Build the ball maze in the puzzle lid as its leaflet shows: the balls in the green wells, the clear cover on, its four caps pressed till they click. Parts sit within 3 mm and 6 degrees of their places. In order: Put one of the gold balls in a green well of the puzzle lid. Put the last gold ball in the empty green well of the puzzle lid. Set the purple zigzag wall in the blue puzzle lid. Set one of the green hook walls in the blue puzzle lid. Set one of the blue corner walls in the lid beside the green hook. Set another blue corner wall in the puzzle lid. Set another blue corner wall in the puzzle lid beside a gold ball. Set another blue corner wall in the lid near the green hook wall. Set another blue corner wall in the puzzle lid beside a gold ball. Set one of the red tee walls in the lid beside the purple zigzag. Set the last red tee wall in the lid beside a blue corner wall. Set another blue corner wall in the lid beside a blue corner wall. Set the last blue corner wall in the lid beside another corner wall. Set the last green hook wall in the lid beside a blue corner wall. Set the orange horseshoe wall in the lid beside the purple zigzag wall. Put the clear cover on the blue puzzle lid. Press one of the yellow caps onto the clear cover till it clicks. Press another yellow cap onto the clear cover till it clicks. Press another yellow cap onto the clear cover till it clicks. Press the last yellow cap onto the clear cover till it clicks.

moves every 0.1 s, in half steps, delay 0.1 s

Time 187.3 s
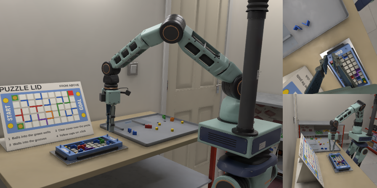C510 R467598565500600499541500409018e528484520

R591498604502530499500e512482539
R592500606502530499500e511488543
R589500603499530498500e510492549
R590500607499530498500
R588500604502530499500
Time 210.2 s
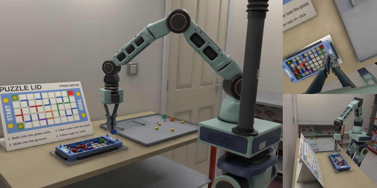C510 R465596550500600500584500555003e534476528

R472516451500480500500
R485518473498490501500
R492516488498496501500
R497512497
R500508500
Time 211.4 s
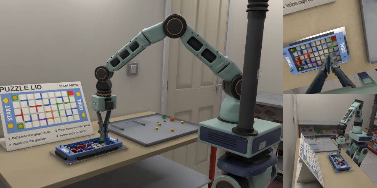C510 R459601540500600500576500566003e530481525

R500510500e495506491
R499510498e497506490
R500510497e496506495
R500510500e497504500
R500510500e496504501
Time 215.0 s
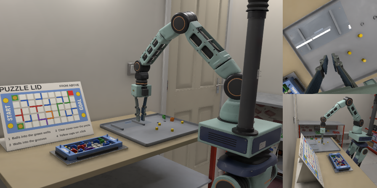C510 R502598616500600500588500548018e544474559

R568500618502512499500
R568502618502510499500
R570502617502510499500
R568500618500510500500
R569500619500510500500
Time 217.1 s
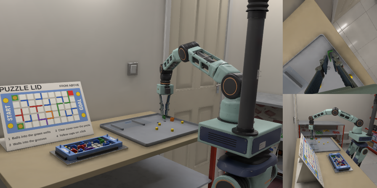C510 R539605682500600500595500531018e560507601

R497514503
R498514501
R498512501
hold
R500502500
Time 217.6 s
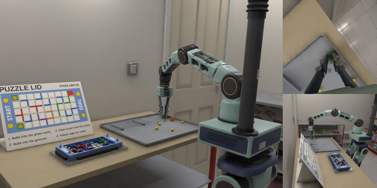C510 R539609682500600500595500531018e560510602

R500502500500500500482
hold
R500500500
hold
hold
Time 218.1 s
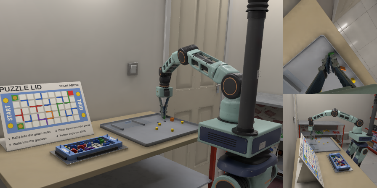C510 R539610682500600500595500531003e560510603

hold
hold
hold
R500478500
R497456497
R490442482500498500500
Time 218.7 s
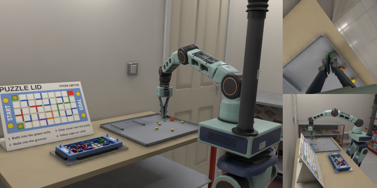C510 R539608682500600500595500531003e560509602

R480444464
R463458437500496500500
R446476412500492500500
R434488394499490498500e459436427
R430496386499490498500
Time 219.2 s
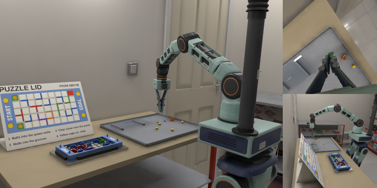C510 R531596669499600501594501534003e556493591

R431500388499492498500
R431500388499492498500
R430498386497490500500
R429500385498490501500
R430500386500490500500
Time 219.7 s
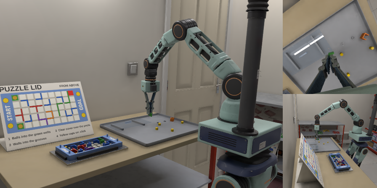C510 R512595638500600500591500542003e547480572

R429500382499490498500
R431500388497490500500
R429500388498490501500
R431500388500490500500
R428498383500490500500
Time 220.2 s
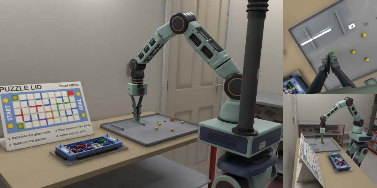C510 R493596607500600500586500551003e542475555

R429500385498490501500e478502440
R430500386498490501500
R430500386498490501500
R429500385500490500500
R429500385500490500500
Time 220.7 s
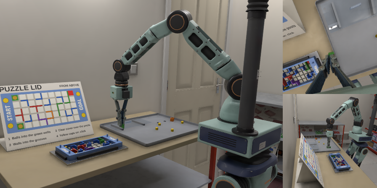C510 R474595575500600500581500559003e536475539

R431502388498490501500
R436502397498492501500
R446506412498494501500
R459512433
R473518455498498501500
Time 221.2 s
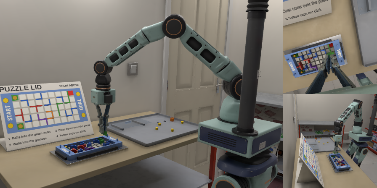C510 R456596546501600500576500565003e529482527

R485518476
R494516490
R496510495
R499506498501500502500
R500504500
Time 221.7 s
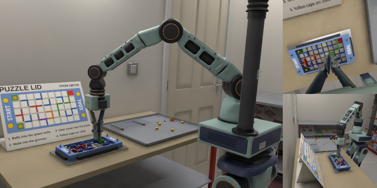C510 R452600539500600499576500566003e526486524

R501504502
hold
hold
hold
R500504500
R500508500
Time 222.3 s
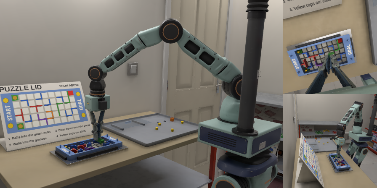C510 R452601539500600500576500565003e526486524

R500510500502498499500
R500512500
R500512500500500500500
R500512500
R500510500
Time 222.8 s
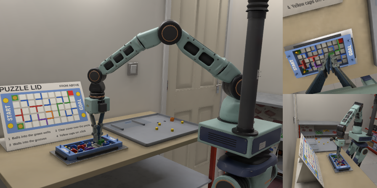C510 R452604539500600500575500566003e525487524

R502512499
R500512500
R500512500
R500508500
R502506499
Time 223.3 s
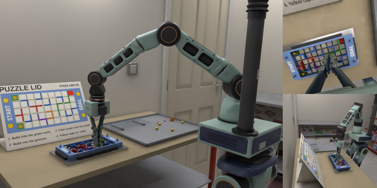C510 R452607539500600500575500566003e524489524

hold
hold
R502502499499500498510
R502502499500500500505
R500500500500500500500
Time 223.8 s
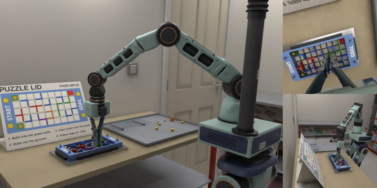C510 R452607539500600500575500566008e524489524

R498498501
hold
hold
hold
R501480502
R506460508500502500503
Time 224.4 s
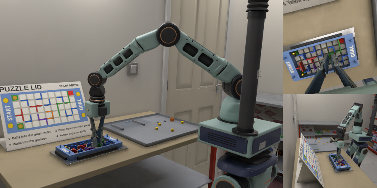C510 R452607539500600500575500566011e524489524

R523452530500512500500
R546460558500526500500
R565476584500544500500
R580490600500558500500
R585498604500564500500e528472526
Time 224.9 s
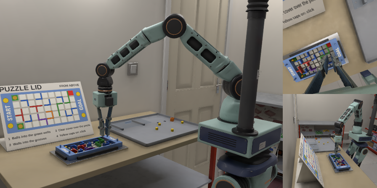C510 R462598551500600501587500550014e531479528

R586500608500566500500e523476528
R585500606500566500500e520482530
R586500608500566500500e518488534
R586500605500566500500e514492535
R586500605502566499500
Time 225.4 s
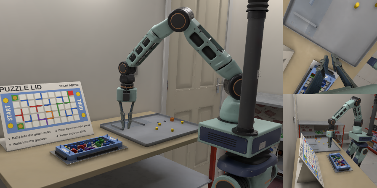C510 R485598580499600500600501491014e538473536

R585500606502566499500
R587500610502566499500
R586500605500564500500
R586500605500566500500
R586500608502568499500
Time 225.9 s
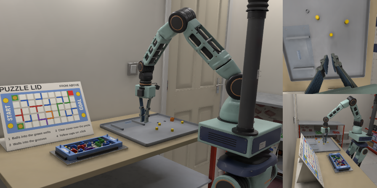C510 R508598609500600500575500434014e541473548

R585500606502566499500
R585500604502564499500
R585500604503564500500
R586500608503566500500
R583500605500564500500
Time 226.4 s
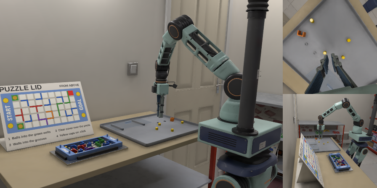C510 R531598638500600500522500402014e542480565

R577504597500558500500e511550569
R568510584503548500500
R549520561503530500500
R532528541503516500500
R514526520
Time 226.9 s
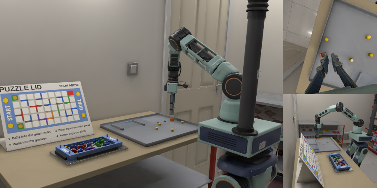C510 R550600662500600499474499403014e546493583

R505520506
R500512500
R500508500
hold
hold
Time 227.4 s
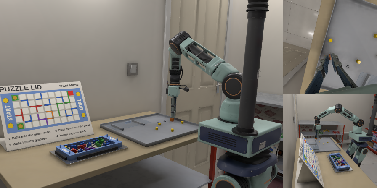C510 R552605665500600500472500404014e546496586

hold
R500504500
R500510500
R501516502
R503516500
R500514500
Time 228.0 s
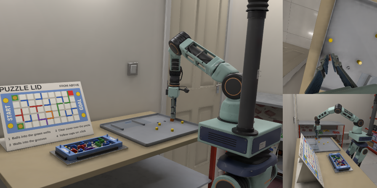C510 R552607665500600500472500404014e546497587

R500510500
R500506500
R500504500
hold
R500500500500498500486
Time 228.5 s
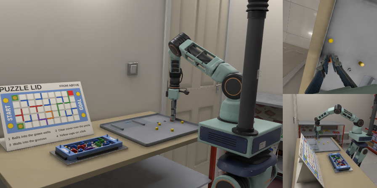C510 R552610665500600500472500404014e546498587

R500500500
hold
hold
hold
hold
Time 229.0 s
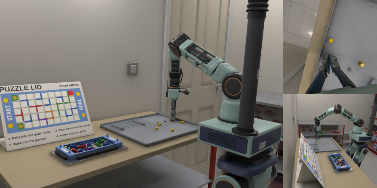C510 R552610665500600500472500404003e546498587

hold
hold
R500478500
R497456497
R487440485500492500500
R473442465499478498500
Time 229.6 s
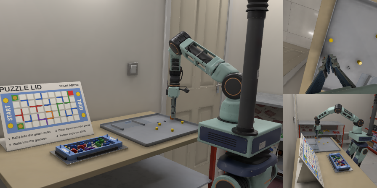C510 R552605665500600500473500404003e546496586

R451456439499450498500
R432476416499426498500
R422492401499412498500
R415498394497402500500e492456431
R414500395497400500500e497462437
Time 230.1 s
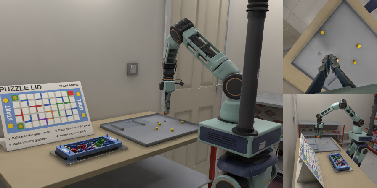C510 R538596647500600501524501403003e545481570

R415500396497402500500
R413500393497400500500
R417500395499400498500
R414502395499400498500
R411500392497400500500
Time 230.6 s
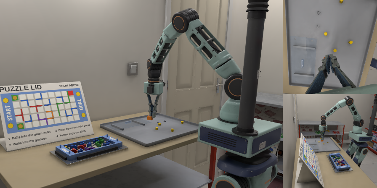C510 R515595618500600501593500463003e545472555

R415500394497402500500
R417500395497402500500
R413500393497398500500
R413502393498400501500
R414502395498402501500
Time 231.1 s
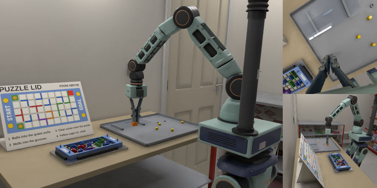C510 R491595588500600500584500555003e544470546

R414500392500400500500
R414500392500400500500e470522473
R414502392497400500500e465528474
R414500395497402500500e463532481
R414500395498402501500
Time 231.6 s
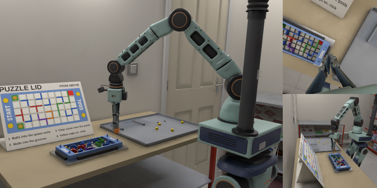C510 R468595559501600500505500600003e537475539

R422504401500412503500
R433508415500430503500
R449512436498454501500
R463516456500476500500
R479518476500490500500
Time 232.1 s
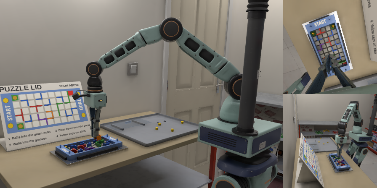C510 R449597535500600500438500578003e526486534

R492516488
R497512497
R500508500
R500506500
R500504500
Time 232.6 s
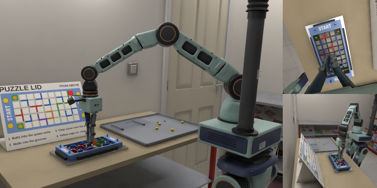C510 R446600532500600500434500575003e523490533

hold
hold
R500500500
R500504500
R500510500
R500512500
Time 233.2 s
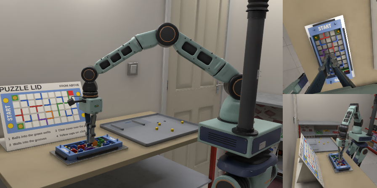C510 R446602532500600500434500575003e523490533

R500512500
R500512500
R500512500
R500512500
R500512500
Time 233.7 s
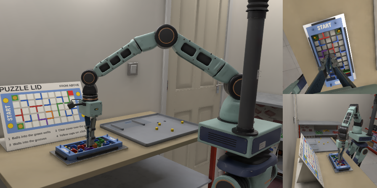C510 R446605532500600500434500575003e522492533

R500510500
R500510500
hold
hold
R500504500500500500510
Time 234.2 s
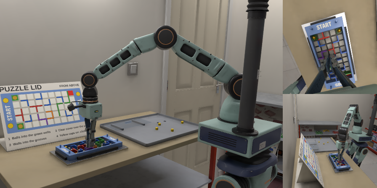C510 R446607532500600500434500575003e521493533

R500504500500500500505
hold
hold
hold
hold
R501480502
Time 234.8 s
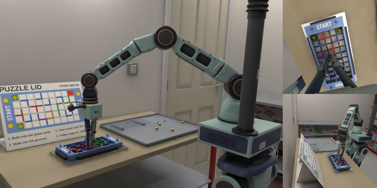C510 R446607532500600500434500575011e521493533

R504460507500500500512
R511454532
R520462561
R530476595
R540490613
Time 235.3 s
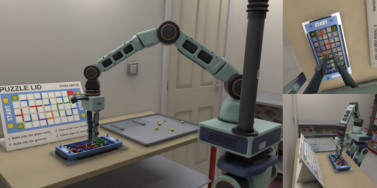C510 R448599539500600500434500575023e526487537

R545498624
R545498624
R544500623
R544500623
R542500621
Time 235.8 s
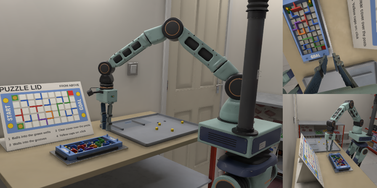C510 R460597571500600500434500575023e533483553

R543500626
R544500623
R544500623
R542502621
R541502620
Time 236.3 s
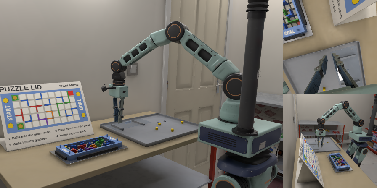C510 R472597605500600500434500575023e539486569

R538504607
R533506592
R524514569
R515518545
R508518525502500499500
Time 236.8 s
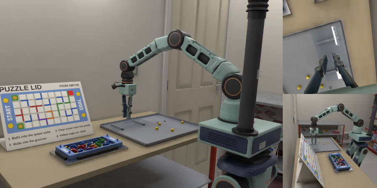C510 R481599632500600499434500575023e544494582

R503516510
R501512502
R500506500
R500502500
hold
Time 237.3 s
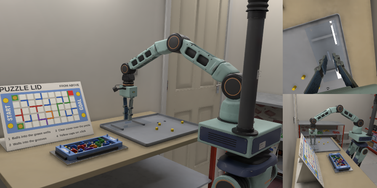C510 R482603635500600500434500575023e543497584

hold
hold
R502504499
R502510496e495500494
R502514496
R500514497
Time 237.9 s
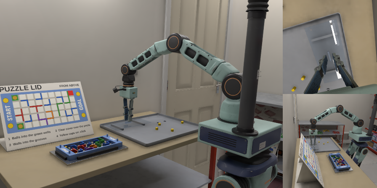C510 R482604635500600500434500575023e543497583

R502512499
R501510502
R500506500
R500504500
hold
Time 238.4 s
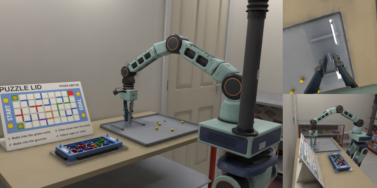C510 R482607634500600500434500575023e542498584

hold
R500500500500500500477
hold
hold
hold
hold
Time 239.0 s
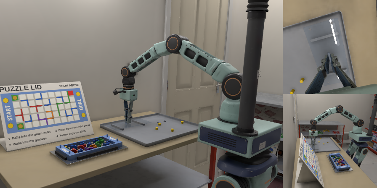C510 R482607634500600500434500575008e542498584

hold
hold
hold
R500480500
R499458496
R496444477
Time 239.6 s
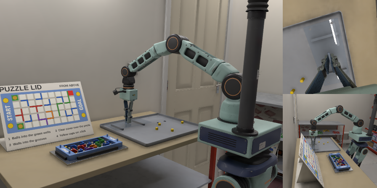C510 R482606634500600500434500575007e542497583

R493446451
R487462422
R483480402
R482492392
R482496392
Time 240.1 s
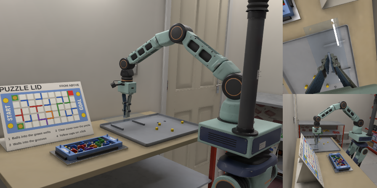C510 R480595619500600501434499575007e544485574

R478498390
R474500391
R466500395
R458498397
R453500401
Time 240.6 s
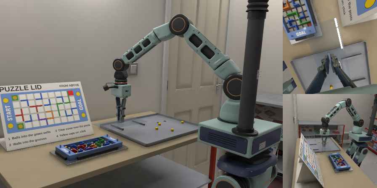C510 R473594589500600500434500575007e541478560

R449500399
R447500400
R447498403
R446498402
R446500402500500503500
